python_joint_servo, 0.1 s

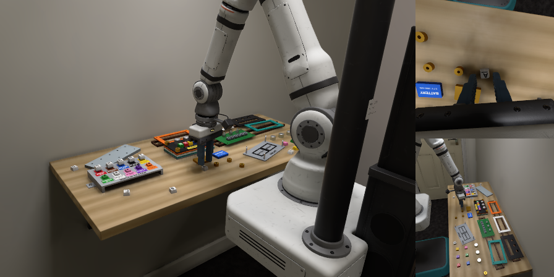R joints -8 24 136 0 20 -3, 417 50 37, 1 0 -100, -20 98 0, 28. Torso joints 433. Camera -328 664 498, 71 -59 -37, -63 -78 3
arm.servo_j([-0.142, 0.412, 2.375, -0.006, 0.349, -0.050])
arm.gripper.move(0.028)
torso.move(0.433)

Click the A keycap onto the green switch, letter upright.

arm.servo_j([-0.143, 0.414, 2.376, -0.010, 0.345, -0.047])
